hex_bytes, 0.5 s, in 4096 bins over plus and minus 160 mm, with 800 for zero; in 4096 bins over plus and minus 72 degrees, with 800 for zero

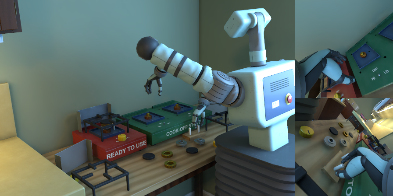R 245 670 1710, -3 100 -2, -77 -4 -64, 15, tips 13 19 104, 13 57 105, 5 36 62. L 17 461 1656, 0 100 0, 76 0 -65, 53, tips 13 -7 105, 20 -72 105, 5 -72 105. Base. Camera 724, -1 28 96, 100 4 0

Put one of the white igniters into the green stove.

800801823800800800F2F80284480180F7A380280080080080080080080080080059F800800800800800800800800800800800800
